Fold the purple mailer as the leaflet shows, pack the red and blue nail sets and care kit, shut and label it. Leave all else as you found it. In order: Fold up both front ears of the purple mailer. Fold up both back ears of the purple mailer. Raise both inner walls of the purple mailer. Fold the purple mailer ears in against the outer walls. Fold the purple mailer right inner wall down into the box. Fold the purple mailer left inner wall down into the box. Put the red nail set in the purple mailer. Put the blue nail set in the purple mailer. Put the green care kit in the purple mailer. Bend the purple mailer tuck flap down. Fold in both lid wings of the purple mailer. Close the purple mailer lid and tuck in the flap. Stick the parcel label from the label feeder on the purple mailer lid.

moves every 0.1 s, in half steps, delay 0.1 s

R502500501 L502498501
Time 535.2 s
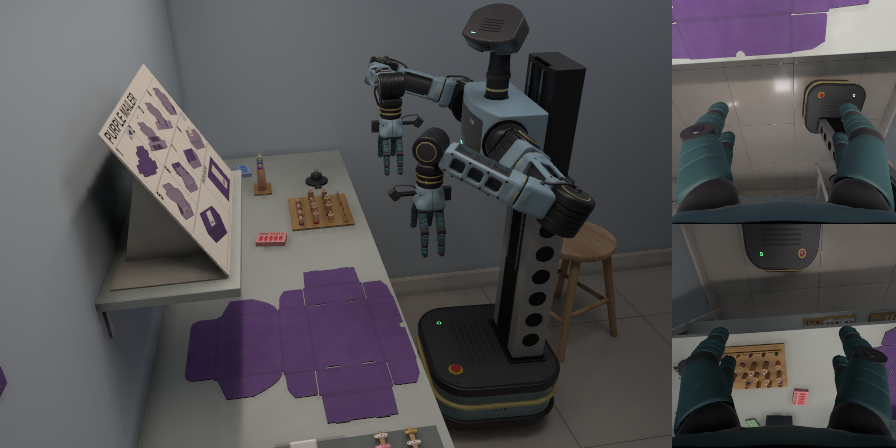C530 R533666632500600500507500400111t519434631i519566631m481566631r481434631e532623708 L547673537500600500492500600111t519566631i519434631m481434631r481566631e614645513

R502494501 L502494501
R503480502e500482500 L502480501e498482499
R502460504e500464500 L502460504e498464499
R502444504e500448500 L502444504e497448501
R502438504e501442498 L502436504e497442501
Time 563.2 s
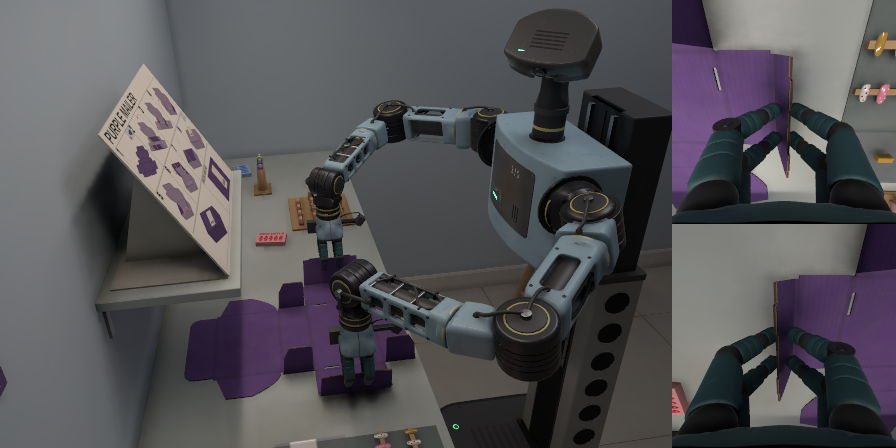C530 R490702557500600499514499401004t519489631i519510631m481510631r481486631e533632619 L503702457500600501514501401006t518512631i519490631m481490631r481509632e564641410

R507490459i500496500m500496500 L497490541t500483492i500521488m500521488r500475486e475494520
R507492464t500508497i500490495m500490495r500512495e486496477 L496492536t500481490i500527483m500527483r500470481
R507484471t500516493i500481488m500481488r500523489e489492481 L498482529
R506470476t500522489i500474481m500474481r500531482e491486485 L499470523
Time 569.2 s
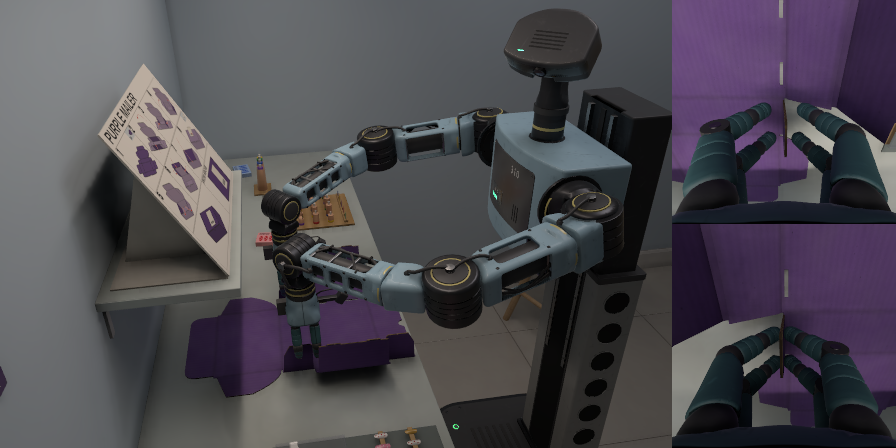C530 R466704533503600500513499401000t519490631i519507632m481507632r481490631e522636582 L478701477504600501513500401025t518521631i519479631m481483630r481517630e543640438

Lm500512494r500488495
Rt500520488r500533477 Lm500512494r500488494
Lm500512493
Lr500488494
Lm500512494
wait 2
L502500501
R503500499
R506500502500500507500 L506500502498500506500
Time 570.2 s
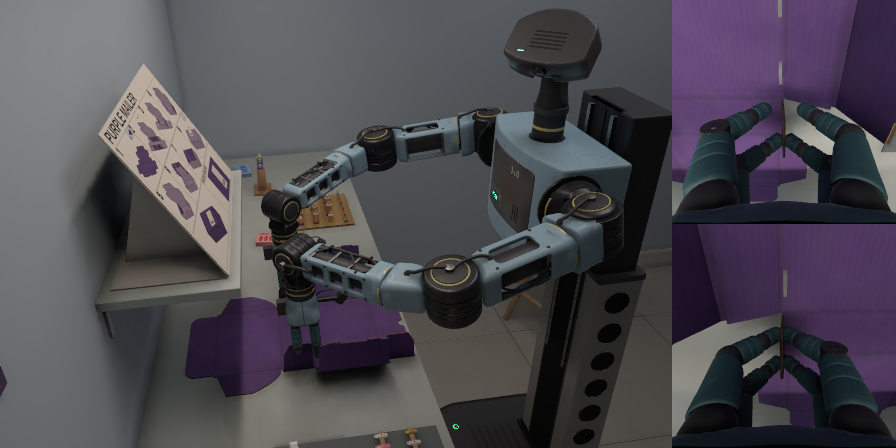C530 R466704533503600500513499401000t519492630i519505631m481505631r481492631e522636583 L478701477504600501513500401025t518521631i519479631m481493627r481507627e543640438

R511496502499500516500e499488531 L513498502498500513500
R518492505498500529500 L521498501497500522500
R526490505495500540500 L529496502496500528500
R533490505493500551500 L536498504495500537500
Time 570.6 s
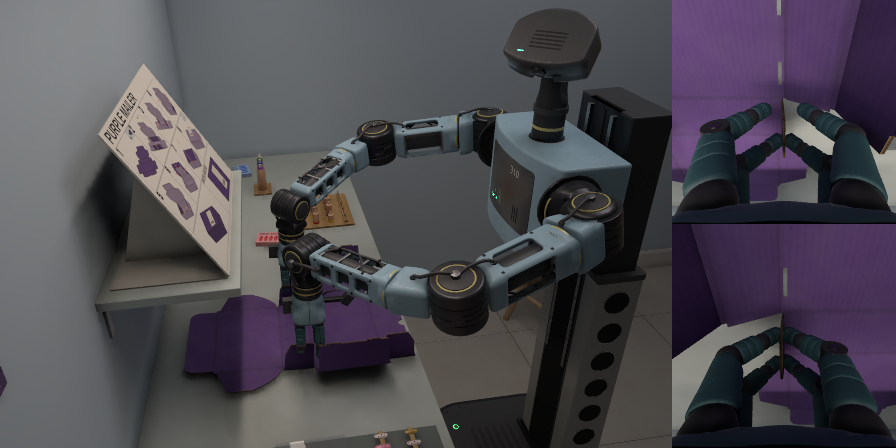C530 R467704533492600499513501401000t519492630i519504631m481505631r481492631e522634588 L480701477495600499513500401025t518521631i519479631m481493627r481507627e545641434

R537492505492500557500 L542500506495500540500
R542494506490500560500 L543502507496500531500
R543496504490498563500 L542502506498500518500
R540500505490498560500 L538504508
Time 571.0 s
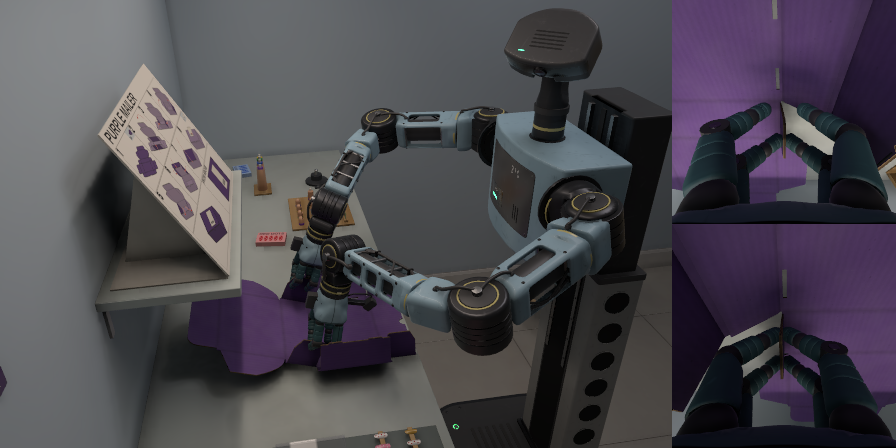C530 R472702534460592496513501401000t519492630i519504630m481505631r481492631e525632602 L486701478474597496513500401025t518521631i519479631m481493627r481507627e551642424

R535502501490498556500i500468478 L532506506
R524502499492500538500 L522506503
hold
R506500499e500500500
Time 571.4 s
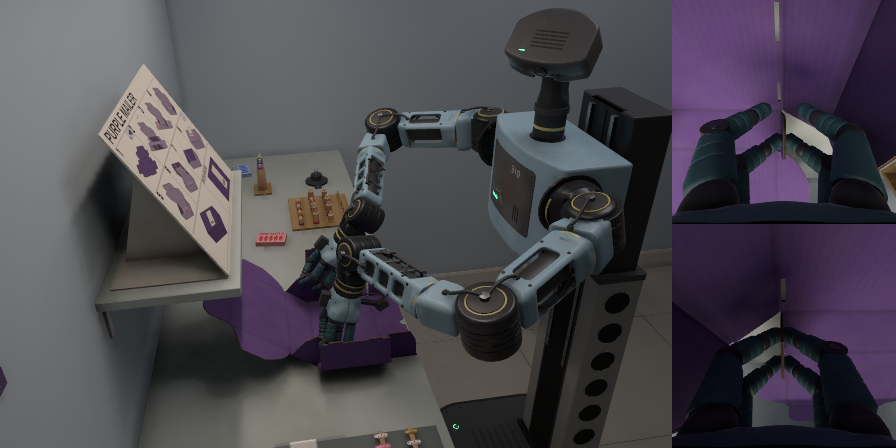C530 R477702534437577491513499401000t519492629i519504631m481505631r481492631e528634609 L491701479472596496513500401025t518521631i519479631m481493627r481507627e554642421

Re498494499
hold
hold
hold
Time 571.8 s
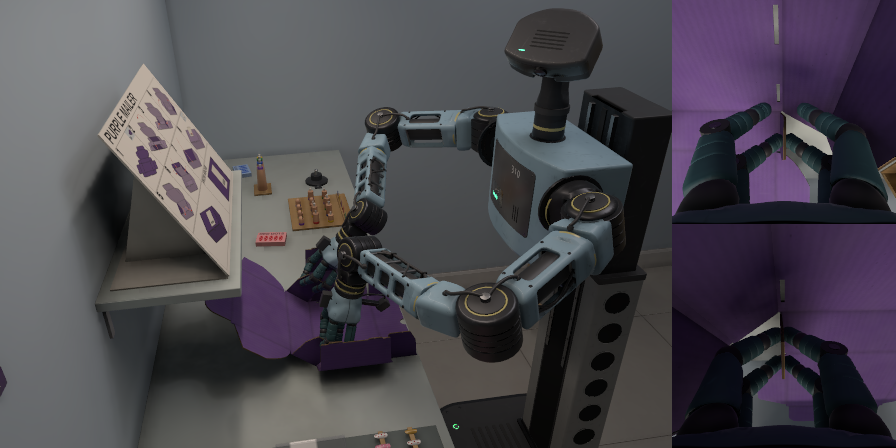C530 R477702534436576491513499401000t519492629i519504631m481505631r481492631e528634609 L491701479472596496513500401025t518521631i519479631m481493627r481507627e554642421

R507500507500500507500t500510495i500482490m500482489r500519490 L507504507
R513498513501500510500t501500500i500500499m500501500r500499500 L513504513
R516498513500500512500t500498500i500502500m500502500r500498500 L516506513501500496500
R516498508t500496500i500504500m500504500r500496500 L516506508
R539502509499500497500t500489501i500514500m500514500r500490500 L518510505502500489500
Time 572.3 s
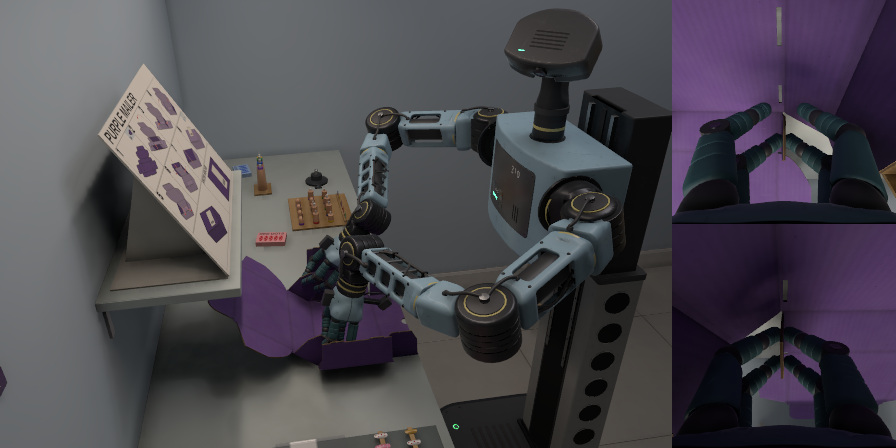C530 R479702536433574491513500401000t519490630i519506631m481507631r481490631e529634611 L492701480472596496513500401025t518521631i519479631m481493627r481507627e554643421

R567504510503500485500t500483501i500519500m500517500r500486500 L522514503503500485500
R588504515503500478500t500489501i500514500m500514500r500489500 L527518503503500481500e496502507
R597504516503500478500t500496501r500494500 L528520504503502478500e496502507
R599504517503500481500t500501500i500502500m500502500 L527524503501502477500e493504510
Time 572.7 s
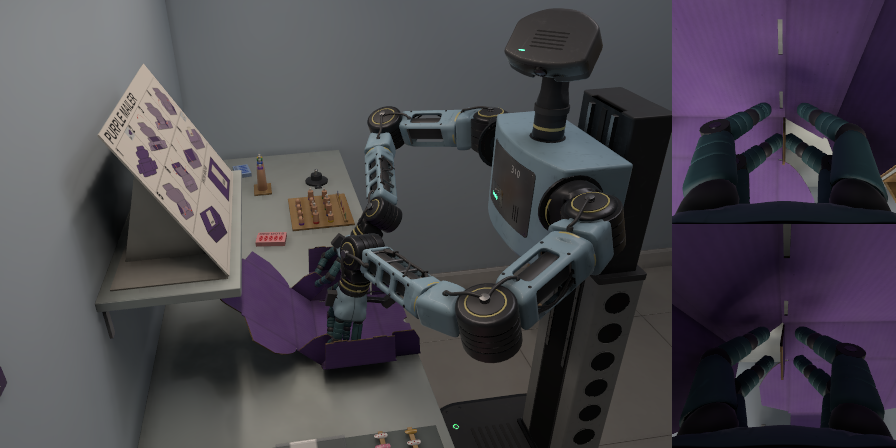C530 R486703537436576491513500401025t519478631i519519631m481519632r481480631e530635614 L495702481477597497514501401025t518521631i519479631m481493626r481507627e554643421

R600504515503500485500 L525528502502500475500
R598504514503500488500 L522530503503500478500
R596504515503500488500e506504509 L519530500503500481500
R589502513502500489500e506506506 L512526500502500482500
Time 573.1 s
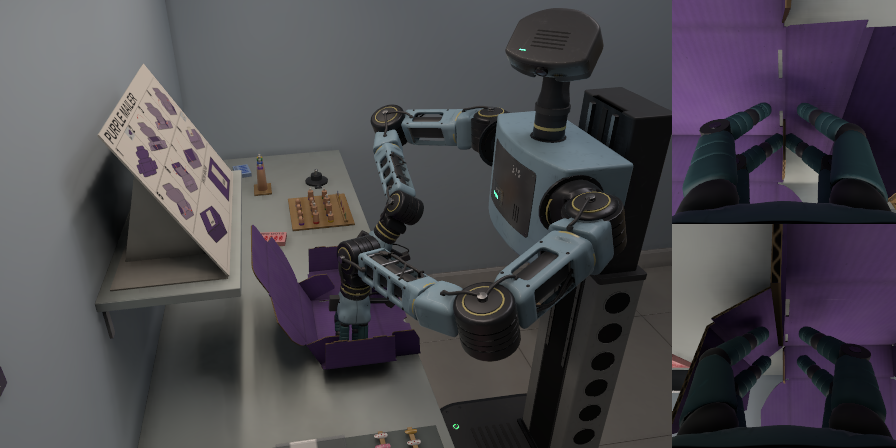C530 R505704540444583492513499401030t519477631i519523631m481523631r481477631e533635617 L500705482490599499513500401025t518521631i519479631m481493626r481507627e553644422

R581502512502500489500e503504502 L508524498502500487500
R561502509 L504518501501500491500
R540500505502500494500 L503516499
R521500501 L501510498501500496500
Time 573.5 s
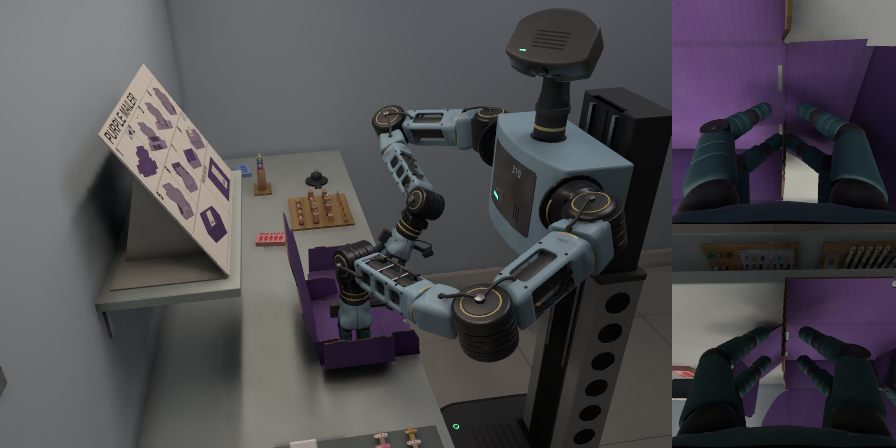C530 R519704542449586493513500401030t519477631i519523631m481523631r481477631e533636618 L502708482496600500513500401025t518521631i519479631m481493626r481507627e553645423

hold
hold
hold
R511498502t500504500i500495500m500494500r500505500 L498508499
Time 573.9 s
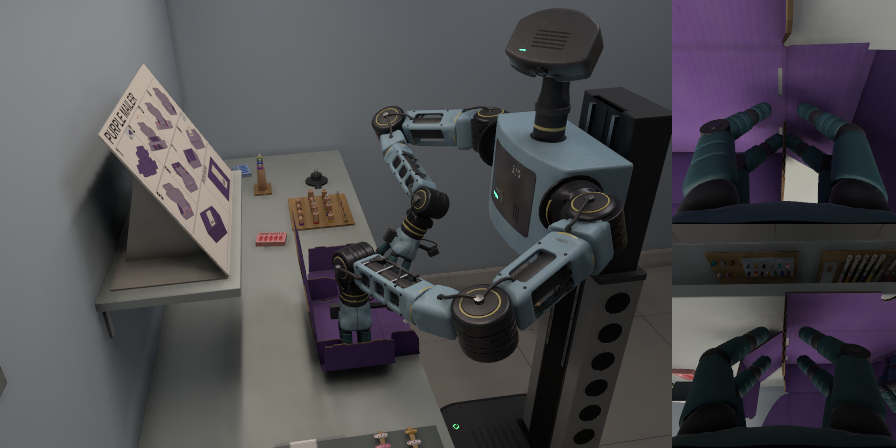C530 R522704543450587493513500401030t519477631i519523631m481523631r481477631e533636618 L502709482497600500513500401025t518521631i519479631m481493626r481507627e553645424

R518498502500502500500 L498512499
R518500502t500504500i500495500m500494500r500505500
R510500499t500504500i500495500m500494500r500506500
R504500498t500504500i500495500m500494500r500505500
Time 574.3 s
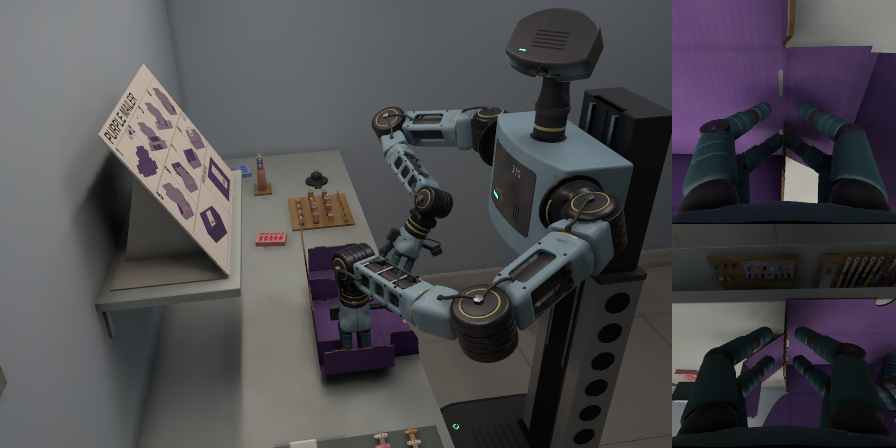C530 R524704543450587494512500401021t519481631i519519631m481517631r481482631e533637618 L502710482498600500513500401025t518521631i519479631m481493626r481507627e552646424

R502500497t500504500i500495500m500494500r500505500 L499506497
Rt500504500i500495500m500494500r500505500
R501502498t500504500i500495500m500494500r500505500
Rt500504500i500495500m500494500r500505500
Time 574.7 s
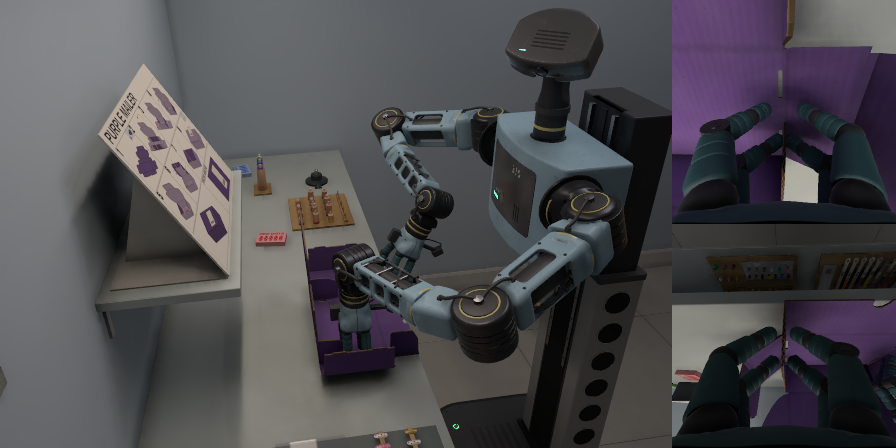C530 R524704542450587494512500401011t519486631i519513631m481511632r481487631e533637617 L502710482498600500513500401025t518521631i519479631m481493626r481507627e553646424

R499502497501500498500t500504500i500495500m500494500r500505500
R494498498502500489500t500504500i500495500r500506500
R488494497504500476500t500504500i500495500m500499499r500501499
R478490497505500460500t500504500i500496500r500500499
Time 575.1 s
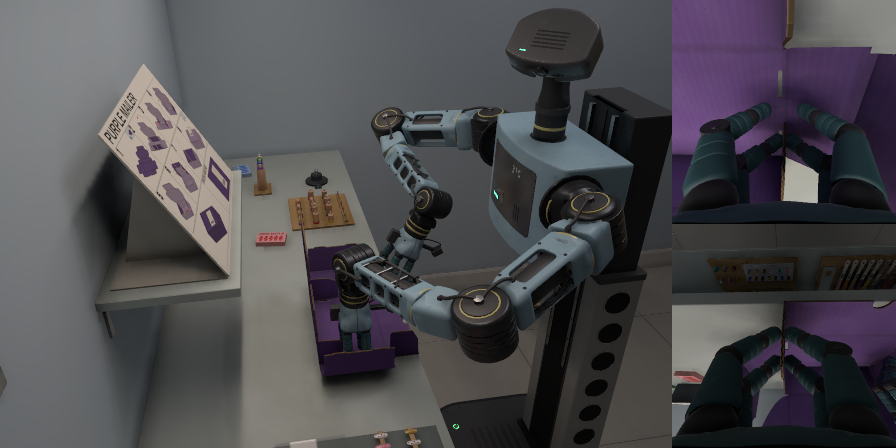C530 R524704542453588494512500401001t519490631i519508631m481507632r481491632e533637617 L502710482497600500513500401025t518521631i519479631m481493626r481507627e553646424

R472488496507500449500t500503498i500494497m500491496r500508496
R466486494508500441500t500512493i500481489m500478488r500522489
R459484493507500435500t500520488i500470480m500467479r500533480
R461488491507500435500t500523486i500468477m500465475r500535476
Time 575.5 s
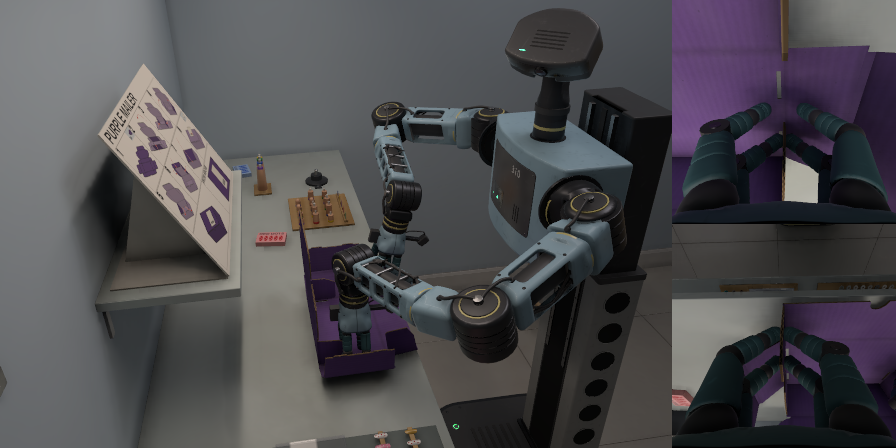C530 R519703542481598499512501401000t519492630i519506631m481505631r481492631e533633617 L502710482498600500513500401025t519521631i519479631m481493626r481507627e553646424

R462492492505500437500i500469478r500534477
R468498494504500446500i500470478
R474502493504500457500e480506461
R484504495503500473500
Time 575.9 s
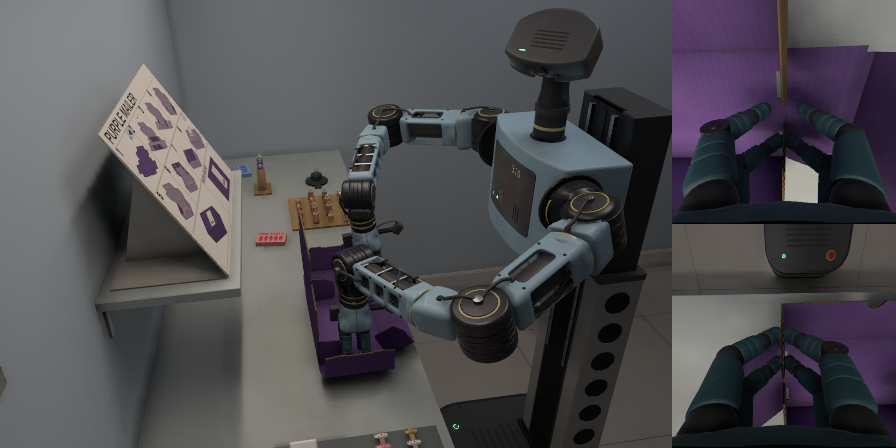C530 R514701541515599502513500401000t519492630i519505630m481505631r481493631e529632612 L502710482498600500513500401025t519521631i519479631m481493626r481507627e553646424

hold
hold
R500506500501502498500
hold
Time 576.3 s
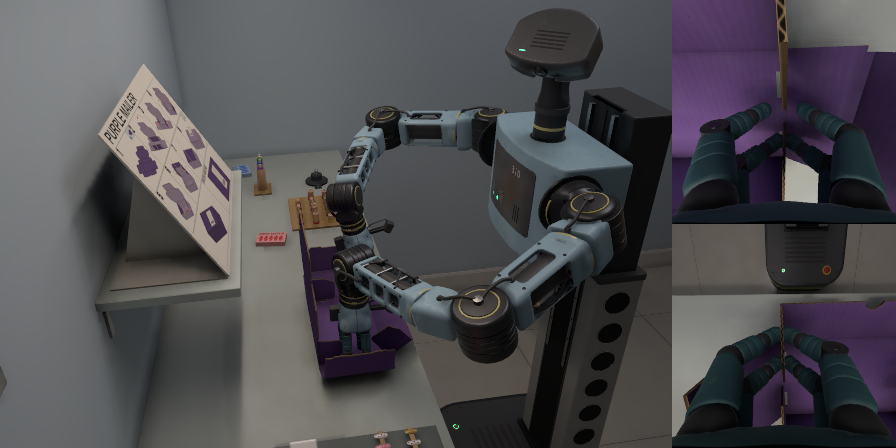C530 R512701541523597503513500401000t519492630i519505630m481505631r481493631e528633609 L502710482498600500513500401025t518521631i519479631m481493626r481507627e553646424

hold
Rt500492499i500507500
Rt500491497i500506499
R502506501t500492497
Rt500488499i500507500
Rt500494502i500510502
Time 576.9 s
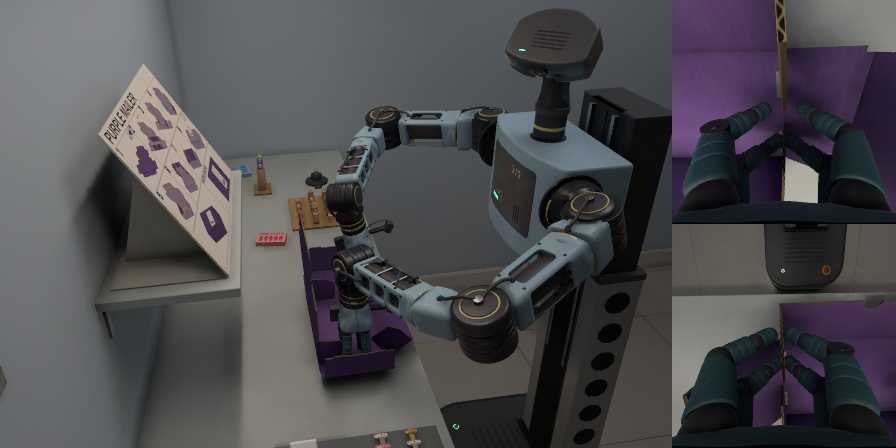C530 R512701541523597503513500401008t519485627i519509629m481505631r481493631e528633608 L502710482498600500513500401025t518520631i519479631m481493626r481507627e553646424

Rt500497503i500510502
hold
hold
hold
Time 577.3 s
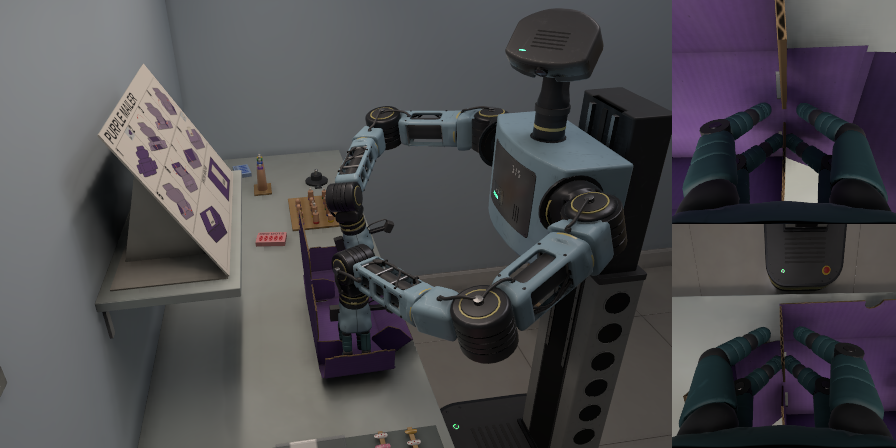C530 R513701541524597503512500401023t519479630i519519631m481505631r481493631e528633609 L502710482498600500513500401025t518520631i519479631m481493626r481507627e553646424

hold
R493512500
R487518498
R479526499
R475534498501500503500
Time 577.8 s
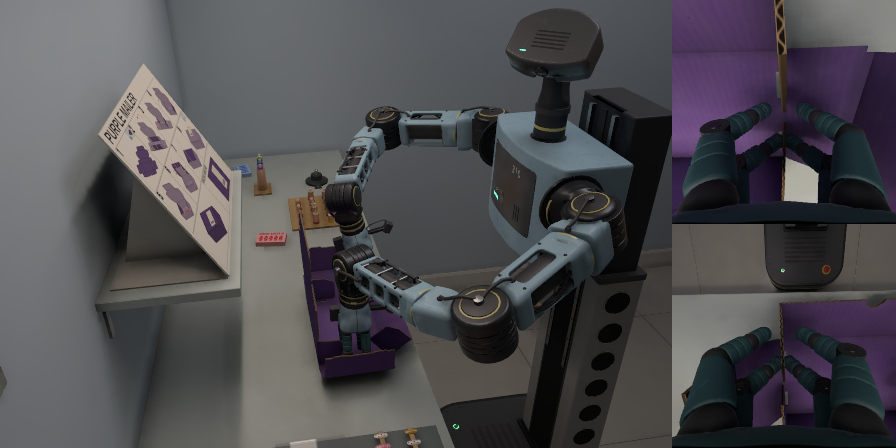C530 R512701540524597502512500401024t519479630i519520631m481505631r481493631e527633608 L502710482498600500513500401025t518520631i519479631m481493627r481507627e553646424

R475544498499500504500
R478550500499500504500
R486550500501500506500
R493548503501500506500
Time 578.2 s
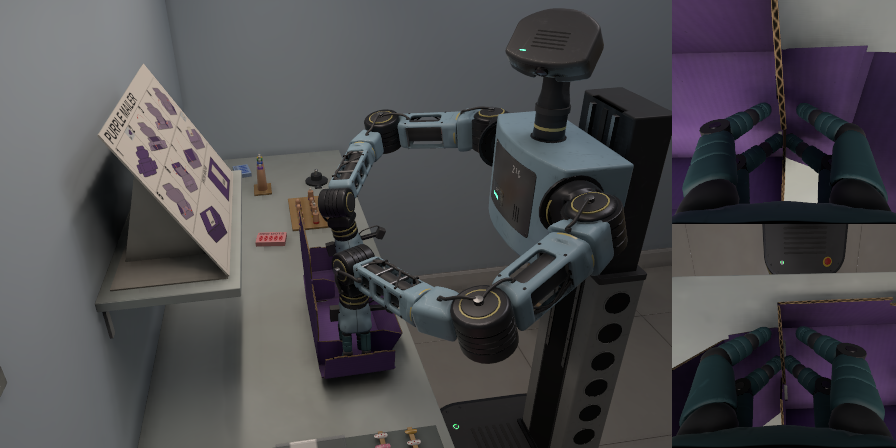C530 R506705540521598502512499401024t519479630i519520631m481505631r481493630e527634606 L502710482498600500513500401025t519520631i519479631m481493627r481507627e553646424

R499538502501500506500
R501528503499500504500
hold
R505514503501500503500
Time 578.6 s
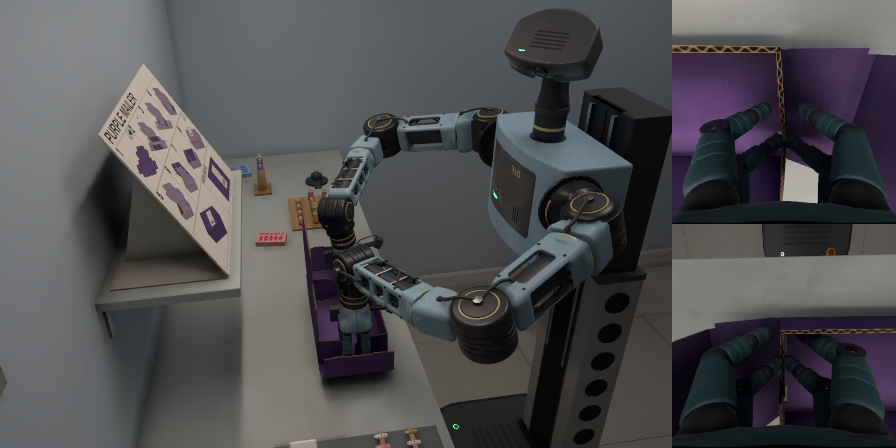C530 R505710539518598502512499401024t519480630i519520631m481505631r481493630e527637605 L502710482498600500513500401025t519521631i519479631m481493627r481507627e553646424

hold
hold
hold
Lt500486499i500509499
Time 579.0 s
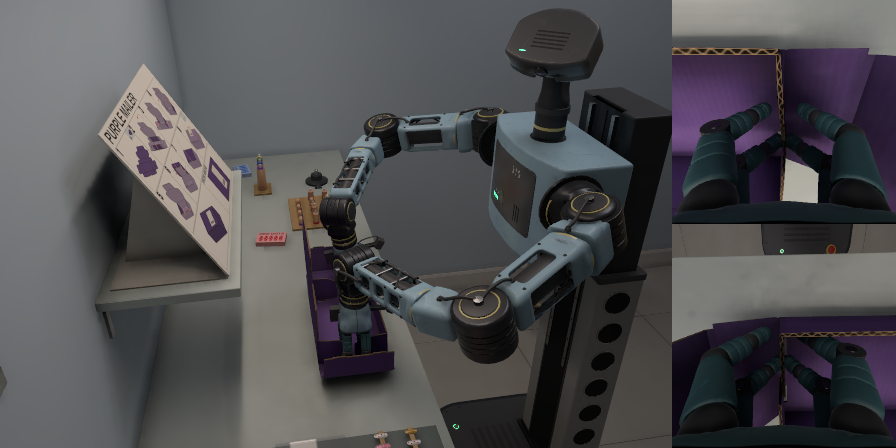C530 R505710539517599501512499401024t519480630i519520631m481505631r481493630e527637606 L502710482498600500513500401025t519521631i519479631m481493627r481507627e553646424

Li500513495
Li500513495
Lt500495499i500513495
Li500511495
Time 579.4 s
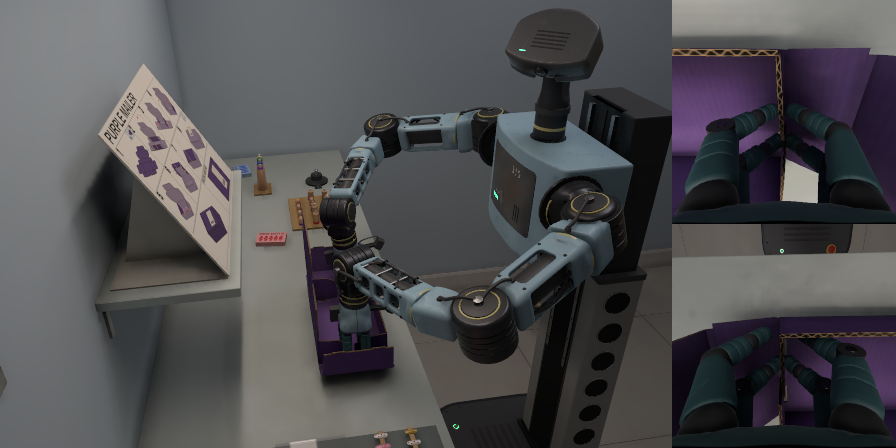C530 R505711539517599501512499401024t519480630i519520631m481505631r481493630e527637606 L502710482498600500513500401002t519508630i519489628m481493627r481507627e553646424

Lt500497499i500512494
Li500512494
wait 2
Rt500499501i500502501m500473483r500526485
Rt500488503i500513503m500488495r500511496
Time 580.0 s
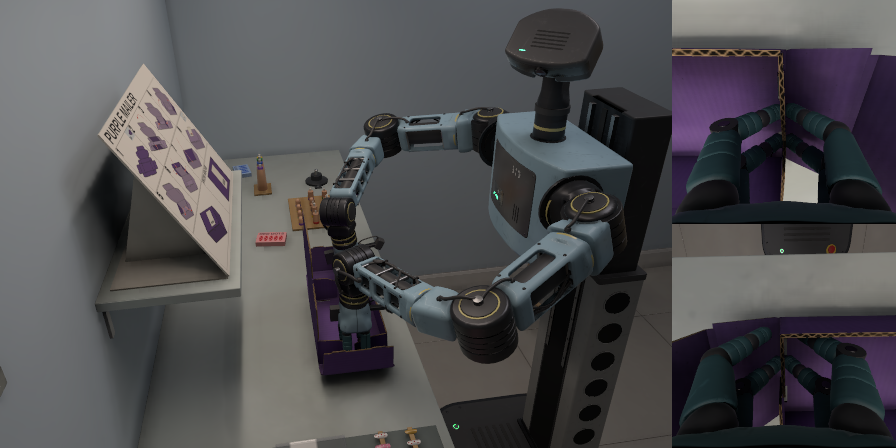C530 R505710539517599501512499401024t519480630i519520631m481505631r481493630e527637606 L502710482498600500513500401000t519507630i519492627m481493627r481507627e553646424

Rt500471504i500529503m500524506r500478506
Rt500460501i500536500m500552503r500449503
Rt500469500i500535497m500559499r500445500
Rt500482497i500524496 Li500510495
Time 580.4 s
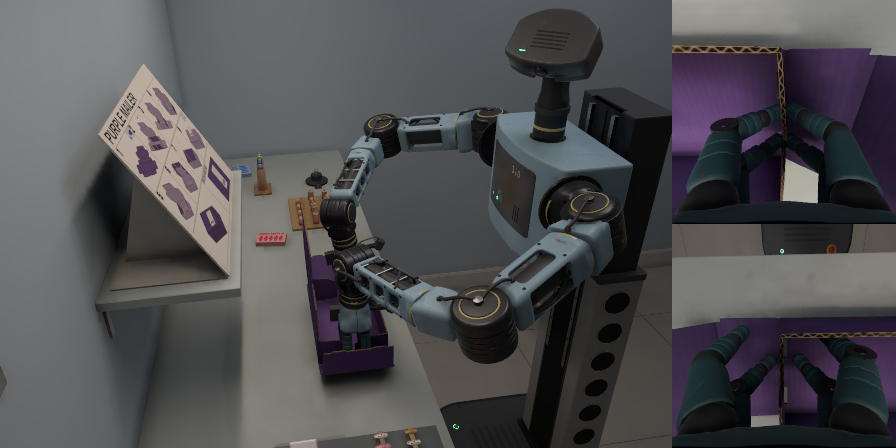C530 R505711539517599501512499401083t519448634i519548634m481527637r481473636e527637605 L502710482498600500513500401000t519508630i519493627m481493627r481507627e553646424

Rt500490498r500468494
Rr500479493
Rr500485494
Rr500489495
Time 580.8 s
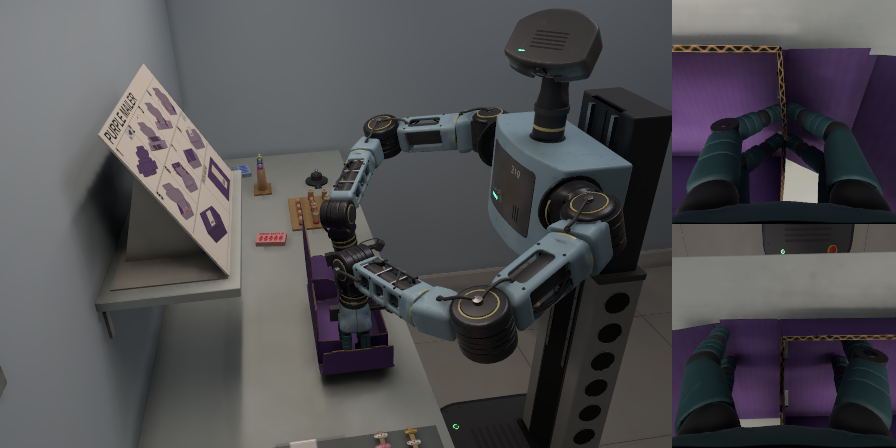C530 R505712540517599502512500401111t519435632i519565631m481565632r481435631e527637605 L502710482498600500513500401000t519508631i519493626m481493627r481507627e553646424

Rt499501500i500499500m500499500r500498499
R498478499499500509500t499512500i500488500m500488500r500516502
R495444497499500521500r500518503
R489414495495498530500t500510499i500489500m500489500r500516502e505450525
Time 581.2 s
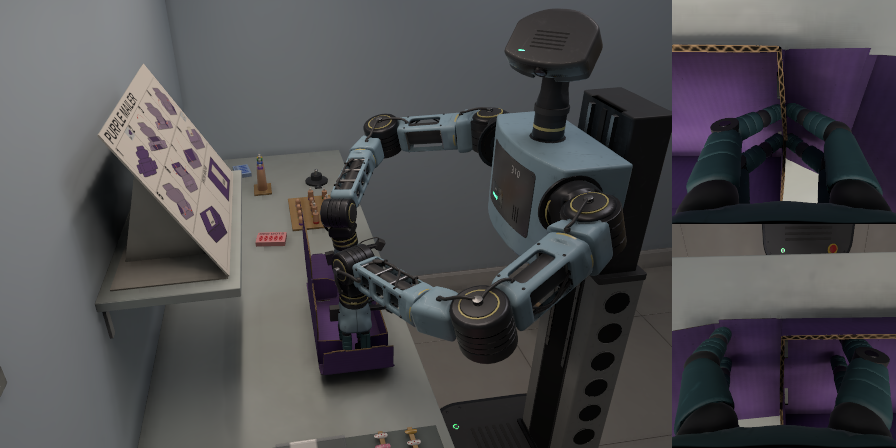C530 R505710540515599502512500401104t518440632i519560632m481560632r481434630e527637606 L502710482498600500513500401000t519508631i519493626m481493627r481507627e553646424

R484398495494498532500t500509499i500489499m500490499r500513500
R477392502491500525500t500510499i500489499m500489499r500512500
R470386509487500513500t500512494i500489494m500489495r500512497
R463396531478500500500t500513488i500487487m500488488r500512490
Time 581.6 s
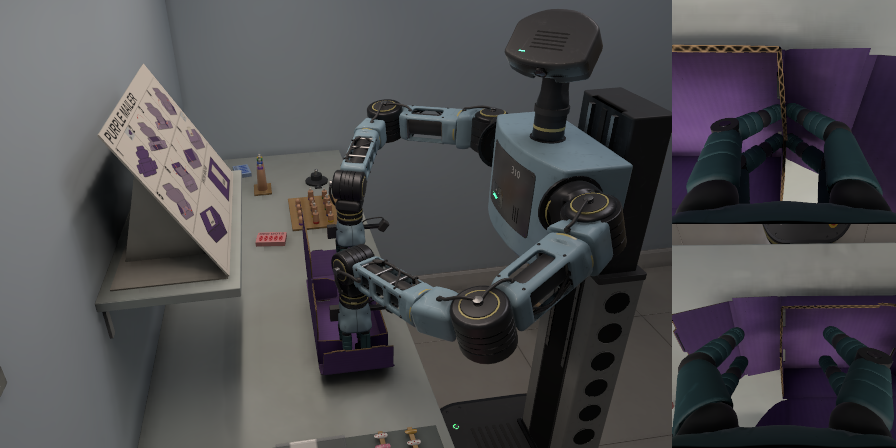C530 R501693539498600497513498401078t518453631i519547631m481547631r481451631e528629611 L502710482498600500513500401000t519508631i519493626m481493627r481507627e553646424

R460416558468500494500t500517483i500483483m500483483r500515485
R462444587461500491500t500513485i500486485m500486484r500515483
R466470611459498490500t500502498i500498499m500498499r500505498
R466496621462498489500t500506498i500489496m500489496r500512495
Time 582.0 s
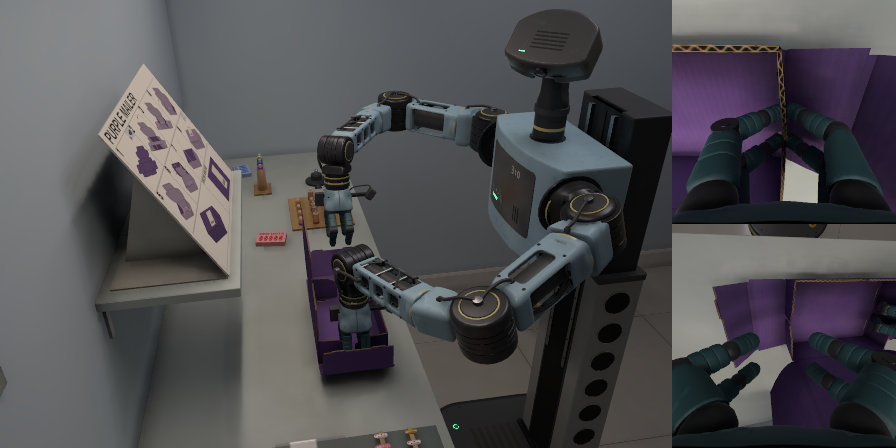C530 R495680549501598479513479403042t519471614i519530615m481530615r481468617e535626622 L502710482498600500513500401000t519508631i519494626m481493627r481507627e553646424

R462516621467498493500t500502499i500498499m500498499r500502499e565514561
R458542609473500494500t500509494i500488493m500487493r500512494
R456566593479500496500t500511493i500484490m500484490r500516491
R464590570483500496500t500500499i500500498m500500498r500500498
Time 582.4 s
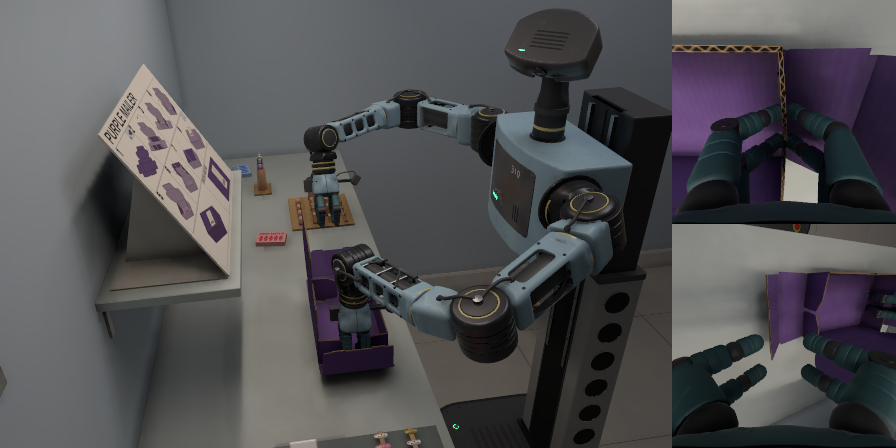C530 R488683568505591460512459409031t519476612i519523613m481523613r481476614e547629634 L502710482498600500513500401000t519508631i519494626m481493627r481507627e553646424

R475602546487500498500t500495501i500507501m500507500r500494499
R487608520488502500500i500511503
R494608501490502501500t500496501
R504586472484500499500
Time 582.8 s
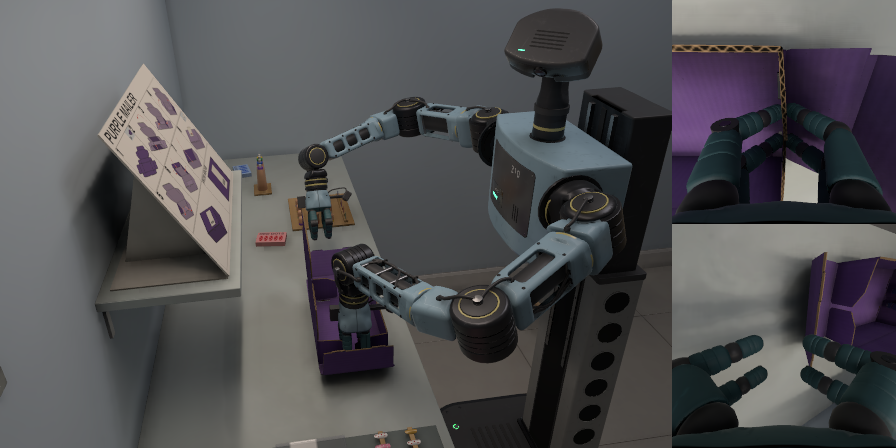C530 R484700576507587452511451413035t519474611i519525612m481525611r481474612e548634634 L502710482498600500513500401000t519508631i519494626m481493627r481507627e553646424

R512552438477500499500
R514518416466500497500e489526483
R515496407460500495500e489524483
R512482408463500495500e488520482
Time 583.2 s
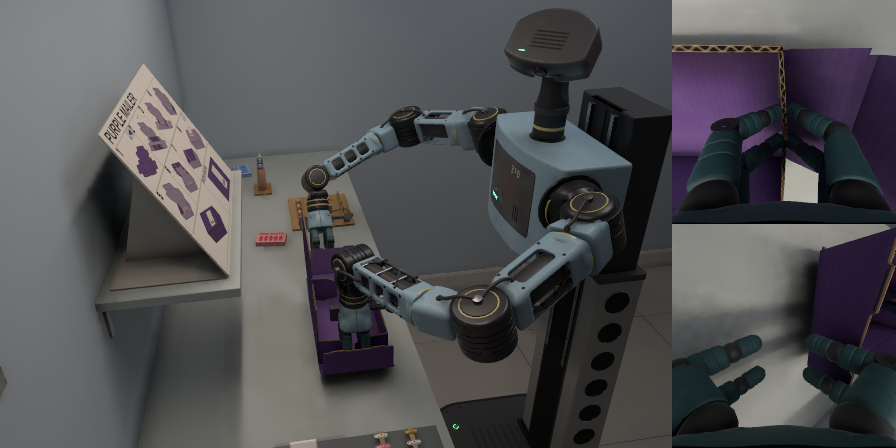C530 R485709568508581442511441420038t519473612i519527612m481527612r481473612e546640631 L502710482498600500513500401000t519508631i519494626m481493627r481507627e553646424

R513474411469500496500e487514484
R513472418479500499500
R514472421
R512476422500500500500m500501501
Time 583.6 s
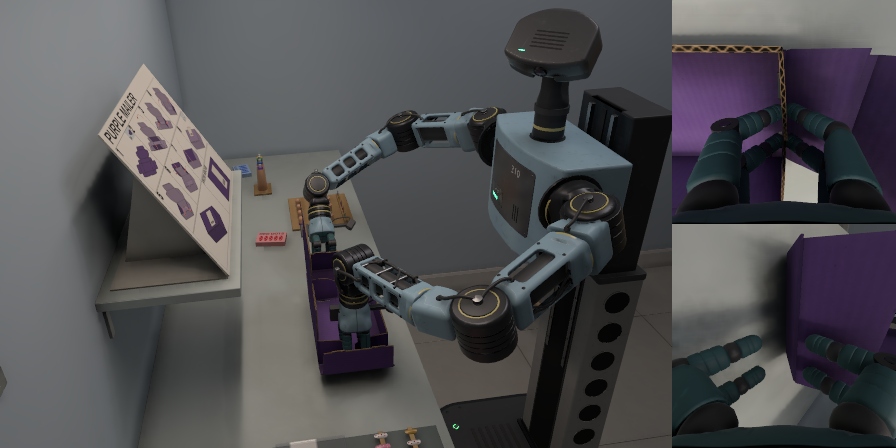C530 R487704552510567427509426433038t519473612i519527612m481527611r481473612e544643629 L502710482498600500513500401000t519508631i519494626m481493627r481507627e553646424

R512484422512500500500
R512496427530506510500
R512506434548512522500m500501501
R519516448564516534500
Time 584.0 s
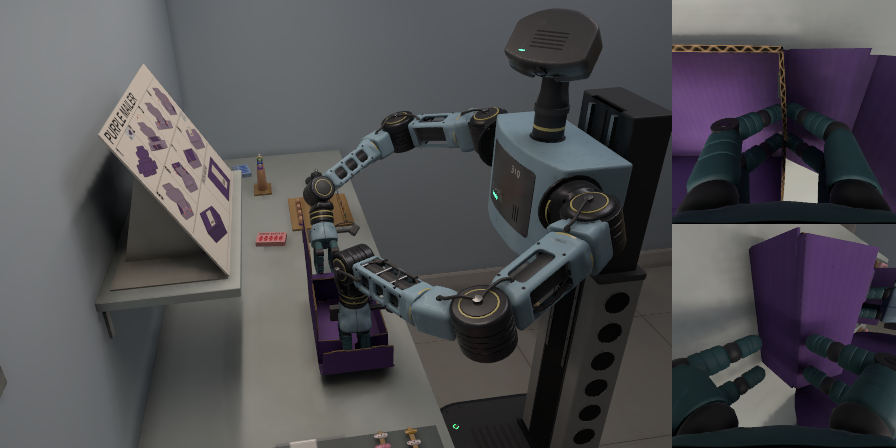C530 R488702539507574433510433426038t519473612i519527611m481528612r481473612e540642625 L502710482498600500513500401000t519508631i519494626m481493627r481507627e553646424

R533520464571518541500
R531524482574516548500i500501501e453450443
R519526493575514554500e448462423
R503520499561510545500m500499499
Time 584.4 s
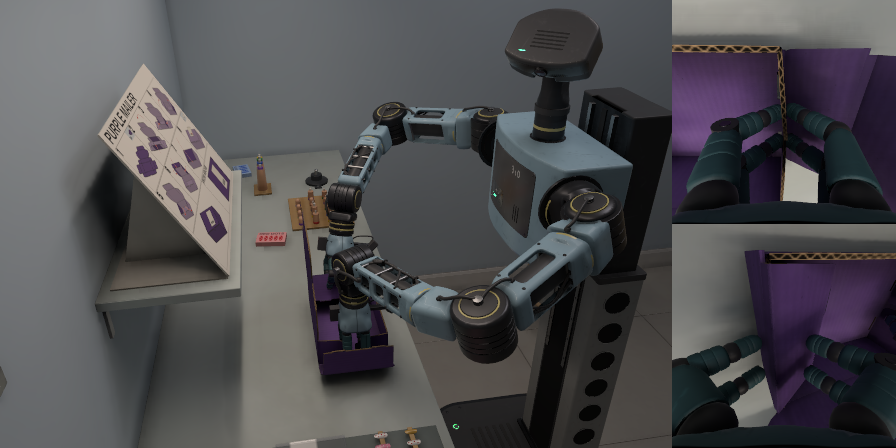C530 R492706534487592464513465407038t519473612i519527612m481528612r481473612e534633619 L502710482498600500513500401000t519508631i519494626m481493627r481507627e553646424

R497510501536506528500
hold
hold
hold
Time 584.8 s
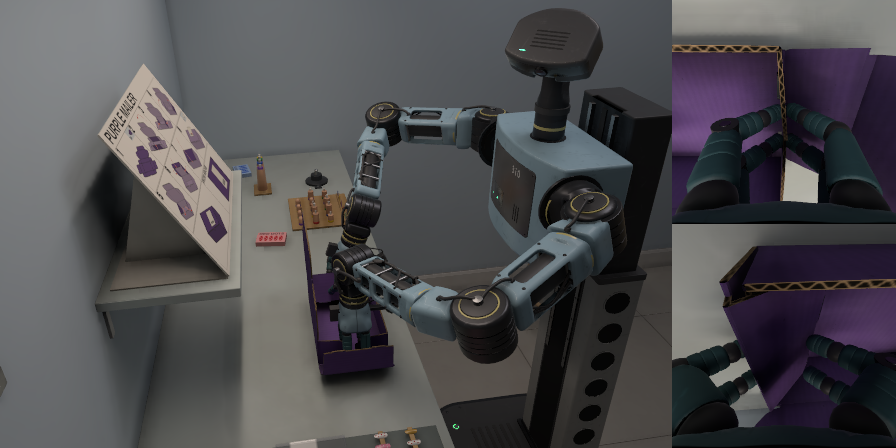C530 R492709535467594490513494401039t519473612i519528612m481527612r481473612e528630610 L502710482498600500513500401000t519508631i519494626m481493627r481507627e553646424

hold
R499504502505500508500t500503497m500497497r500502497 L501504498499500504500
R498506503510500514500t500503498m500497498 L503504499499500509500
R499508504510502518500t500503498m500497498r500503498 L503504499498500511500
R498508506504502519500t500499501m500496499r500504499 L503504499498500511500
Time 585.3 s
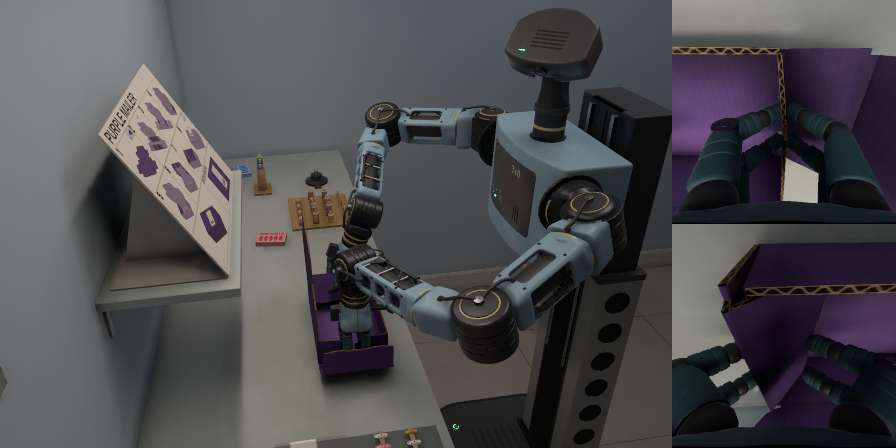C530 R492709535464593492513497401037t519474610i519528612m481525610r481474610e528631609 L502710482495600500513500401000t519508631i519494626m481493627r481507627e553646423

R500510507500500519500m500496499r500504499 L503504499499500509500
R499508509498500518500m500495500r500504500
R500508507498500513500m500495500r500505500
R500506507499500509500m500495500r500505500
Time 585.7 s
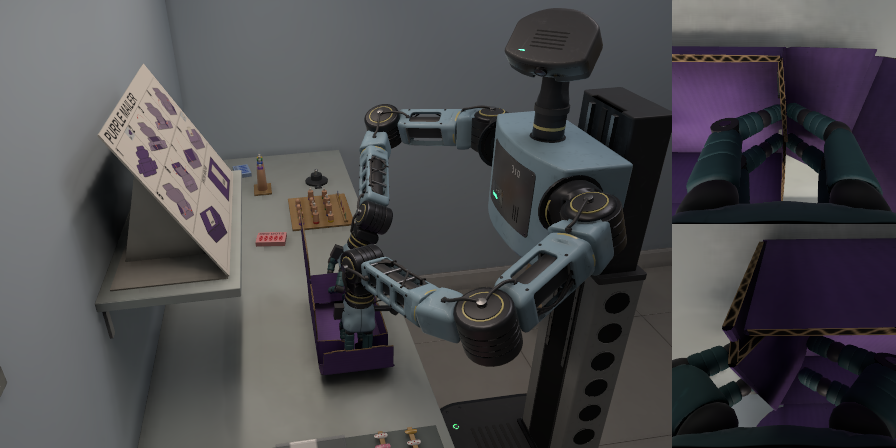C530 R492710536454589493513500401037t519474611i519528612m481521609r481478609e528632609 L502710482490599499513500401000t519508631i519494626m481493627r481507627e554646422

R500506507m500495500r500505500
R500506507501500503500m500495500r500505500
R500508507m500501500r500505500
R500508507m500501500r500505500
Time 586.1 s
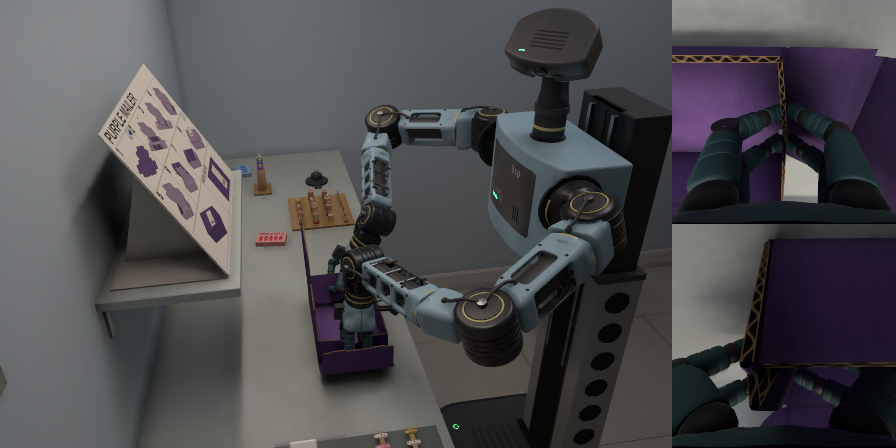C530 R491711537451587493513499401037t519474611i519528612m481517609r481483609e528633610 L502710482490599499513500401000t519508631i519494626m481493627r481507627e554646422

R500508507i500499500m500498499r500501499
R501508506t500506497i500491496m500491495r500506495
Rt500511494i500483491m500484490r500512490
Rt500514492i500478487m500481486r500516487
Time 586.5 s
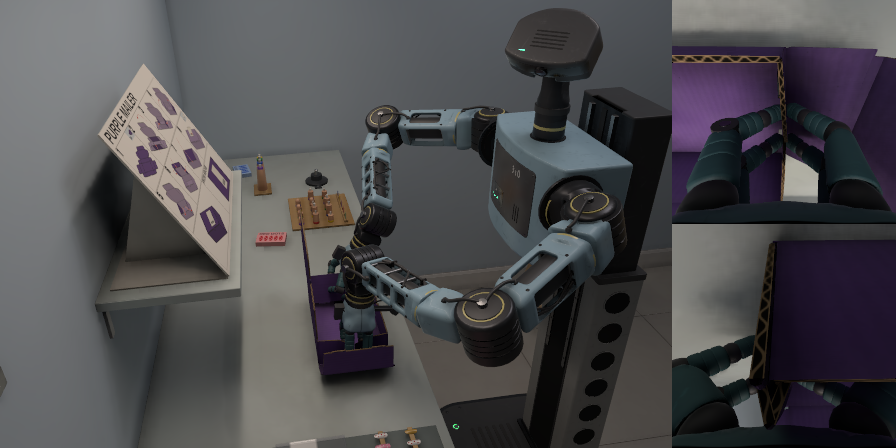C530 R491712538451587493513500401036t519475610i519527611m481518609r481487609e529633610 L502710482490599499513500401000t519508631i519494626m481493627r481507627e554646422

R501504503t500509494i500482489r500514488
Rt500504497i500486491m500485488r500513490
Ri500489492m500486489
Rt500501498i500489493
